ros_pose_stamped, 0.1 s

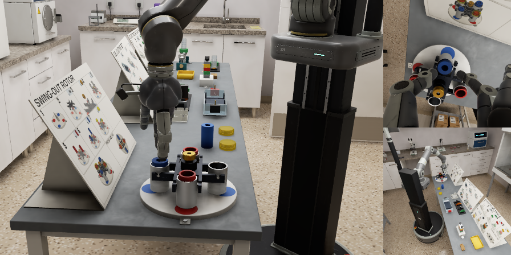R 713 -32 127, 0 0 -100, -60 -80 0, 44, tips 0 -35 176, 30 124 157, 0 32 178, -30 123 159. Base. Camera 1376 660 519, -70 -63 -34, -67 74 2
pose: {position: {x: 0.7128, y: -0.0315, z: 0.1273}, orientation: {x: 0.949, y: -0.314, z: 0.000, w: 0.000}}
gripper: {position: 0.0436}
thumb: {thumb_x: 0.0000, thumb_y: -0.0346, thumb_z: 0.1758}
index: {index_x: 0.0303, index_y: 0.1242, index_z: 0.1573}
middle: {middle_x: 0.0000, middle_y: 0.0323, middle_z: 0.1782}
ring: {ring_x: -0.0303, ring_y: 0.1227, ring_z: 0.1589}
base: {forward: 0.0000, left: 0.0000, turn_left: 0.000}

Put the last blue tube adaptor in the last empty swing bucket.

pose: {position: {x: 0.6842, y: -0.0417, z: 0.1345}, orientation: {x: 0.948, y: -0.319, z: -0.001, w: 0.000}}
gripper: {position: 0.0490}
thumb: {thumb_x: 0.0000, thumb_y: -0.0375, thumb_z: 0.1758}
index: {index_x: 0.0303, index_y: 0.1239, index_z: 0.1577}
middle: {middle_x: 0.0000, middle_y: 0.0353, middle_z: 0.1782}
ring: {ring_x: -0.0303, ring_y: 0.1251, ring_z: 0.1568}
base: {forward: 0.0001, left: 0.0000, turn_left: 0.000}
